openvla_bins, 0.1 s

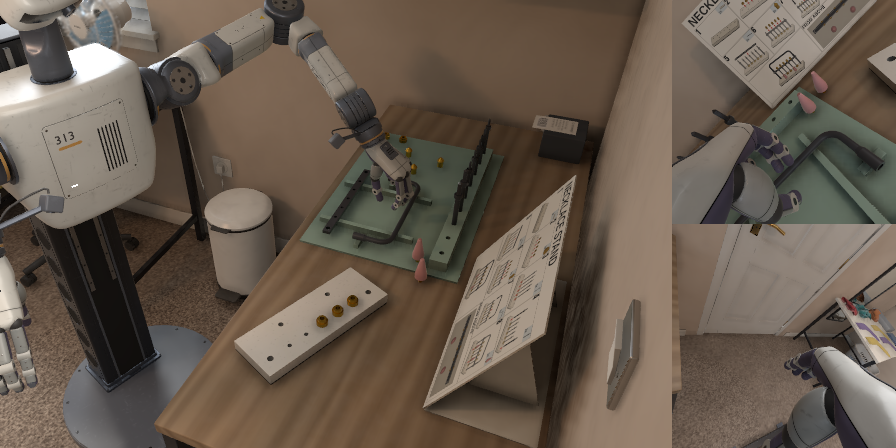R -434 174 838, 0 78 62, 39 57 -72, 96, tips 15 -12 123, 21 106 124, 4 106 125, -13 107 122, -28 104 102. L 121 -56 1383, 0 78 63, -82 -36 45, 29, tips 15 -25 125, 24 -69 125, 6 -69 125, -10 -40 66, -21 -39 60. Base. Camera 897, -1 -78 -62

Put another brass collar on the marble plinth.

128 128 128 128 128 128 255 128 128 128 128 128 128 128 128 128 128 128 128 128 128 128 133 116 142 128 129 128 75 128 128 128 128 128 128 128 128 128 128 128 128 128 128 128 128 128 128
